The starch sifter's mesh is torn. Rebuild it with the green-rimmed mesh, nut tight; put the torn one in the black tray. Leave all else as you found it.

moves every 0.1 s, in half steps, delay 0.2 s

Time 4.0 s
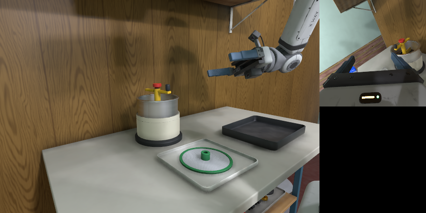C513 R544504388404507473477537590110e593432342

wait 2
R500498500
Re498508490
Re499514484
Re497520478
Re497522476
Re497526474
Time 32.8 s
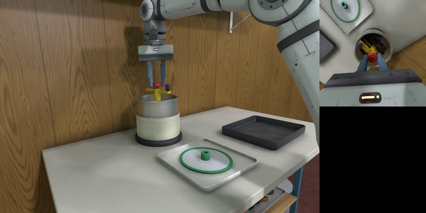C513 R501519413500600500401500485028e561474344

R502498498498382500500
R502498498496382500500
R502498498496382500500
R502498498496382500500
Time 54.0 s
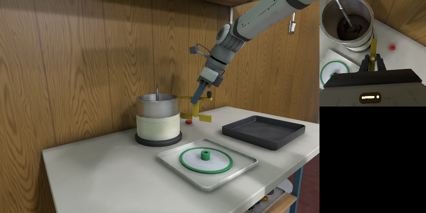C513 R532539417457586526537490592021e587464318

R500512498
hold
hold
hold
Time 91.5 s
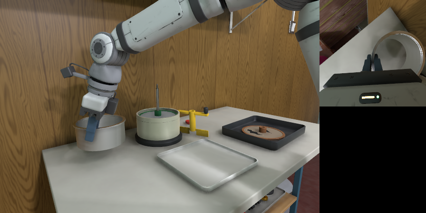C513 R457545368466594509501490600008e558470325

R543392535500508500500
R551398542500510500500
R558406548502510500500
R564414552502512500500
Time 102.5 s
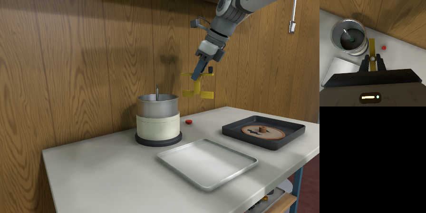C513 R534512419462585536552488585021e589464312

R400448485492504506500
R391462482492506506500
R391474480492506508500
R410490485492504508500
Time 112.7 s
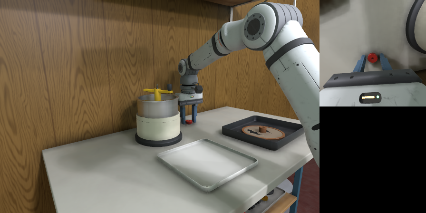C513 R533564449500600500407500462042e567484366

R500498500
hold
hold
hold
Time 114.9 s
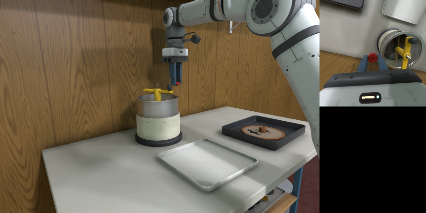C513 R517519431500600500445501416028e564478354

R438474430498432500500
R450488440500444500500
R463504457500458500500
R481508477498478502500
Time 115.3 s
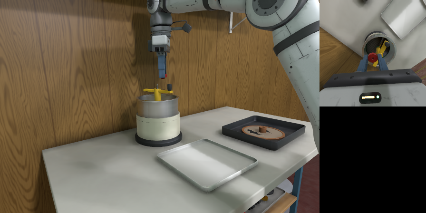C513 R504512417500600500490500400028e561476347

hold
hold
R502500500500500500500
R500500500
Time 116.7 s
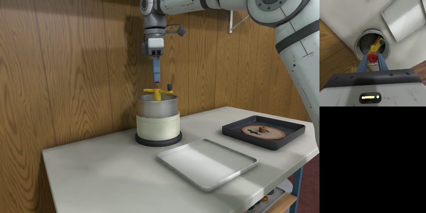C513 R501515412500600500504500400028e560475344

R502510500
R500510500
R500510500
R500510498
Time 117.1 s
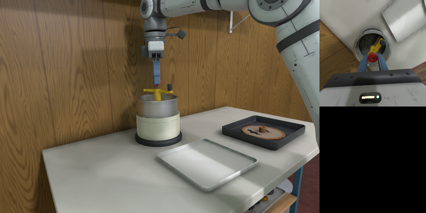C513 R501518412500600500504500400028e560474344

R500508500
hold
hold
R500508500498504500500
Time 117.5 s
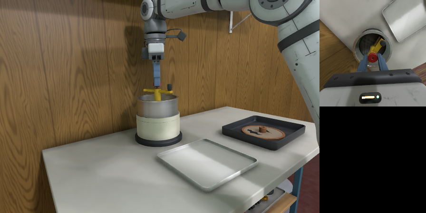C513 R501519412500600500504500400028e561474344

R500508500498514500500
R500508500500548500500
R500508500500584500500
R500508500500606498500
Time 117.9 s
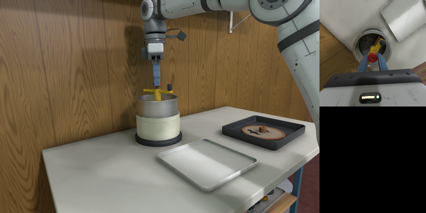C513 R501519412500600500498500400028e561474344

R500508500500612498500
R500506500500612498500
R500506500500612498500
R500506498500610498500
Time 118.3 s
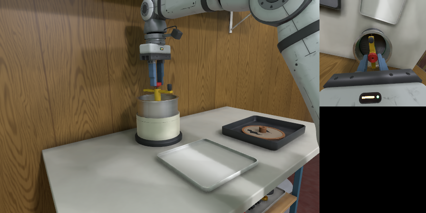C513 R501519413499600500433499426028e561474344

R500506498500610498500
R500506498500612498500
R500506498500612496500
R500506498500612496500
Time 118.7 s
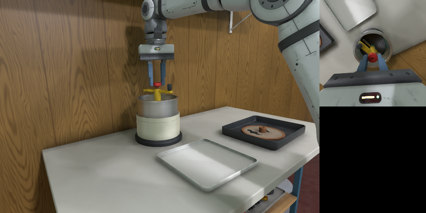C513 R501519413499600500400499492028e561474344

R500506498500610496500
R500506498500610498500
R500506498500612498500
R498506498498612498500
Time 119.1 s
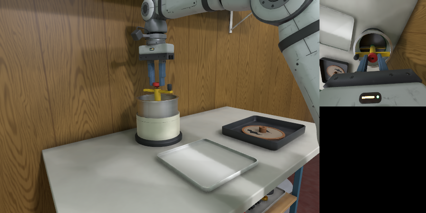C513 R501519413499600500422499562028e561474343

R498506500498612498500
R498504500500610498500
R498504500500610498500
R498504500500612498500
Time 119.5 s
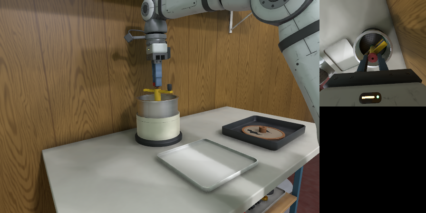C513 R501519412499600500486500599028e561474343

R498504500500606498500
R498504500500570498500
hold
hold
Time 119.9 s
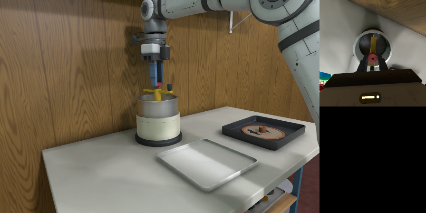C513 R501519412500600500555500583028e561474344

hold
R500500500500500500500
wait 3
R500502500500496500510
R498504500500486500500
R498504500498448500500
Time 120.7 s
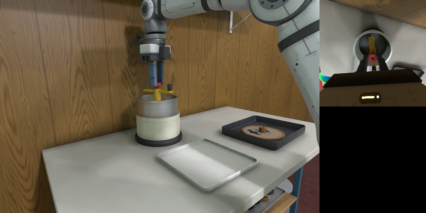C513 R501519412500600500560500580028e561474343

R500504500498408500500
R502500500498384500500
R502498500500380502500
R498498500500380502500
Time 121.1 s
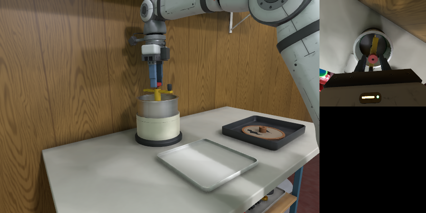C513 R501520412500600499530501595038e560474344

R500500500498380502500
R500500500498380500500
R500500500498380500500
R500498498500380502500
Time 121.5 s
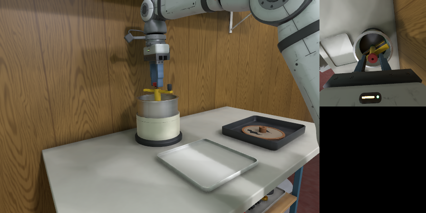C513 R501519412500600500450500587038e561474344

R500500500500378502500
R502500500498378502500
R500500500498380500500
R500500500498380500500
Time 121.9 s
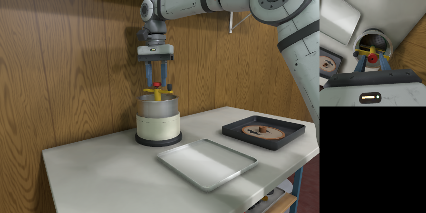C513 R501519412500600500402500522038e561474343

R500500500500380502500
R500500500500380502500
R500500500500380502500
R500500500498378500500
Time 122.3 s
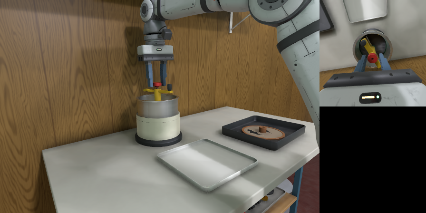C513 R501520412500600499418500443038e561474344

R500500500498378500500
R500498500500380500500
R500498498500380502500
R500500500498380502500
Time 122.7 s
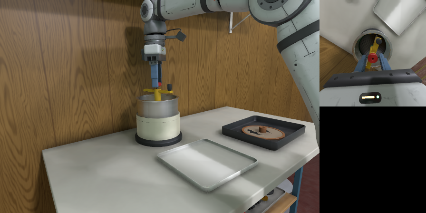C513 R501520413500600499488499401038e560474344

R500500500498380502500
R500500500500380500500
R502498498500380502500
R500500500500378502500
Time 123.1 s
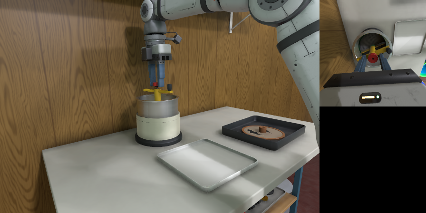C513 R500520413500600499572500431038e561474344

R500500502498378502500
R500500500500380500500
R500500500500388500500
R500500500500426500500
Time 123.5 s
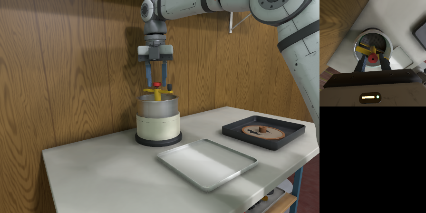C513 R501519412500600499600500497038e561474344

R500500500500468500500
hold
hold
hold
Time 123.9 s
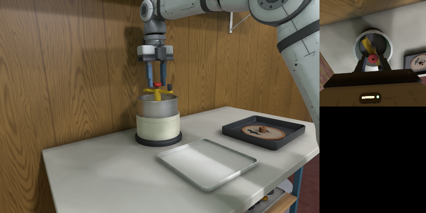C513 R501520413500600500588500548038e560474344

R500498500498506500484
R500498500500516500500
R500500500500554500500
R500500498502592500500
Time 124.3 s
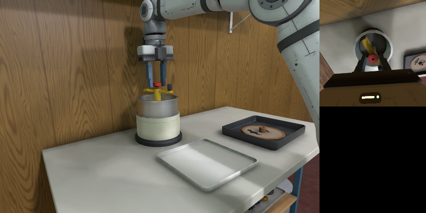C513 R501519412500600500588500547036e560474344

R500500498500616500500
R500500498502620498494
R500500498502620498500
R498500498502620498500
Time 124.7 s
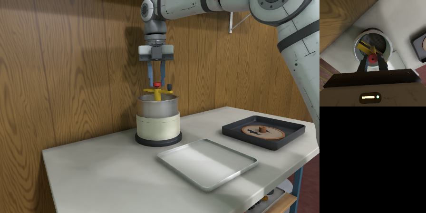C513 R501519413500600500600500496027e561474344

R498500498500620498500
R498500498500620498500
R498500498500622498500
R498502498502622498500
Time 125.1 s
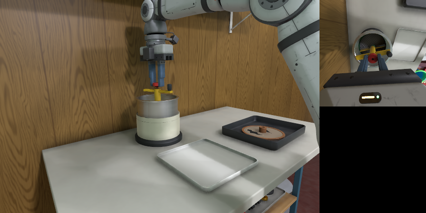C513 R501519413500600500565500424027e561474344

R498502500502620498500
R498502500500620498500
R498502500500620498500
R498502500500622498500
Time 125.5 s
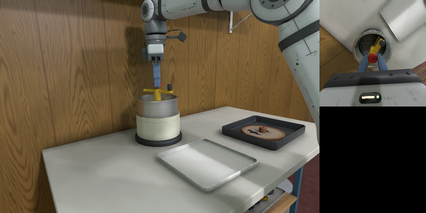C513 R501519412499600500487500401027e561474343

R498502500500620498500
R498502500502620498500
R498502500502620498500
R500502500500622498500
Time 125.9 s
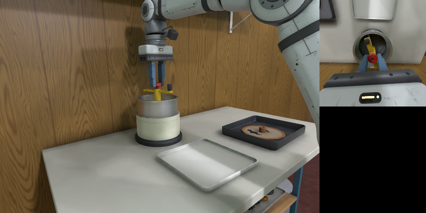C513 R501519412499600499418499443027e561474344

R500502500500622498500
R500502500500620496500
R500502500500620496500
R500502500500620496500
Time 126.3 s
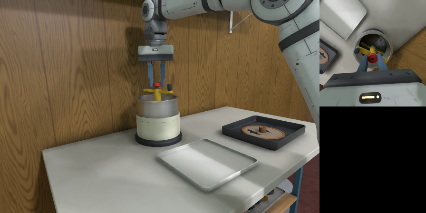C513 R501520412499600500402499522027e561474343

R500502500500622498500
R500502500500622498500
R500502500500620498500
R500502500500620496500
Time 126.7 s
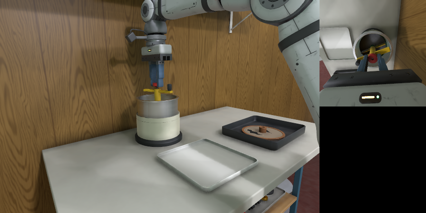C513 R501520412499600500450500587027e561474343

R500502500500620496500
R500502500500614498500
R500502500500576500500
hold
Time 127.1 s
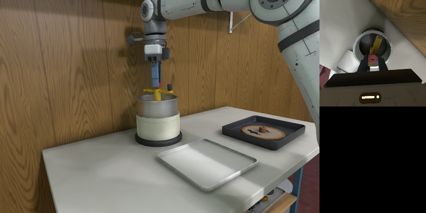C513 R501520413500600500530500595027e561474344

hold
hold
R500502498500496498511
R500502498500484500500
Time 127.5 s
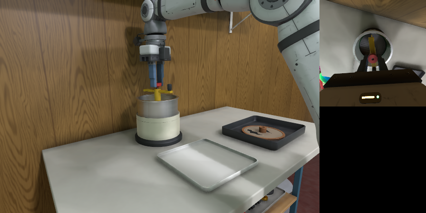C513 R501520413499600500560501580027e561474344

R500502498498446500500
R502498500498406500500
R500498502498384500500
R500498500500380502500
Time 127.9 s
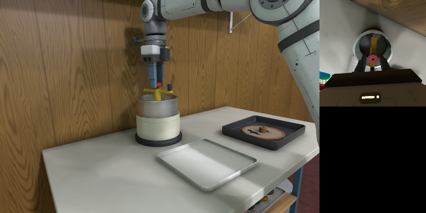C513 R501520412500600499540501592038e561474343

R500500500500380502500
R500500500500380502500
R500500500498380500500
R500500500498378500500
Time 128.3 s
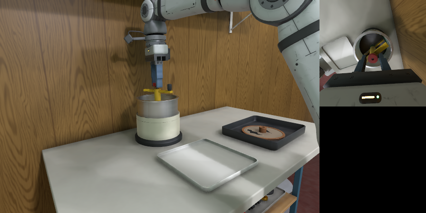C513 R501520412500600500460500592038e561474343

R500500500498378500500
R500500500498380502500
R500500500498380502500
R502498500500380502500
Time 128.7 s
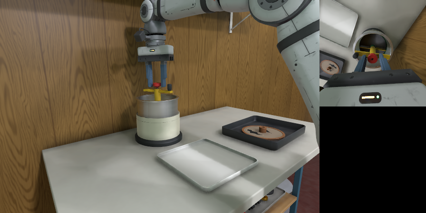C513 R501520412500600500405500532038e560474344

R500498500500380502500
R500498498498380500500
R500500500498378500500
R500502500500378500500
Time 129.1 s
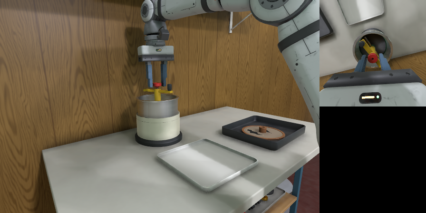C513 R501520412499600500412499452038e561474343

R500500500500380502500
R500498498498380502500
R500500500498380500500
R500500500500380500500
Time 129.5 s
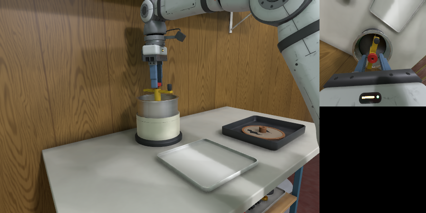C513 R501520412500600500477500403038e561474343

R500500500500380502500
R502498500498380502500
R502500500498380502500
R500500500500378500500
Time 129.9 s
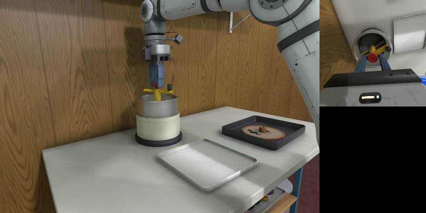C513 R501520412500600500556500417038e561474344

R500500500500378502500
R500500500498380502500
R500500500498380500500
R500500500500388500500
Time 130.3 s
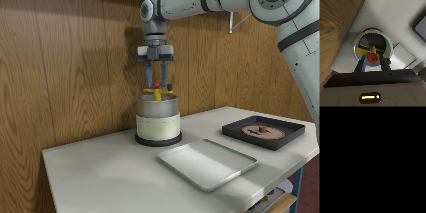C513 R501520412500600500599500486038e561474344

R500498500500426502500
R500498500500468502500
hold
hold
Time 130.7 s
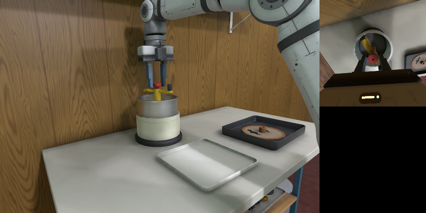C513 R501520413500600500588501548038e561474344

hold
R502500500500506500485
R500500500500516500500
R500500500500552498500
R500500500500592498500
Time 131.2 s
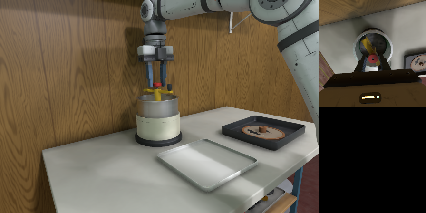C513 R501520412500600500588501547037e561474344

R500500500502616498500
R500500500502620498500
R500500500502620498490
R500500500500620498500
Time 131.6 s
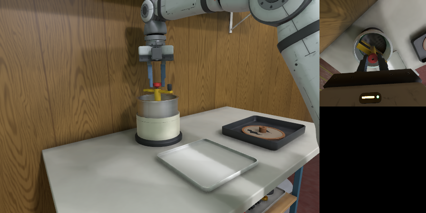C513 R501520412500600499600500496029e561474344

R500500500500622498500
R500500500500622498500
R500500500500620498500
R500500500500620496500
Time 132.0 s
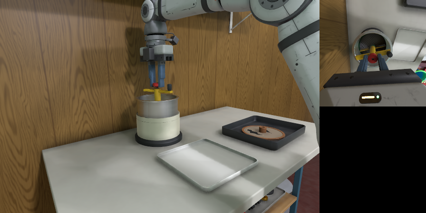C513 R501520412499600500565500424028e561474344

R500500500500620496500
R500500500500622498500
R500500500500622498500
R500500500500620498500
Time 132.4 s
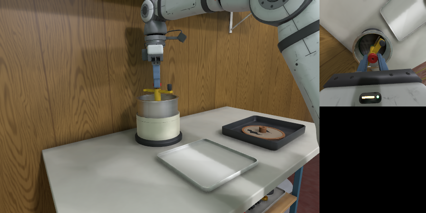C513 R501520412500600500487500401028e561474344

R500500500502620498500
R500500500502620498500
R500500500502622498500
R500500500502622498500
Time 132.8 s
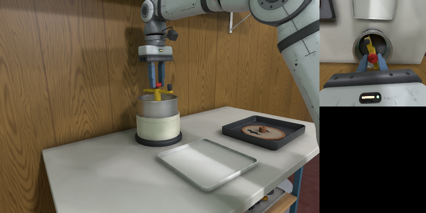C513 R501520412500600499418499442028e561474344

R500500500502620496500
R500500500502620496500
R500500500500620496500
R500500500500620498500
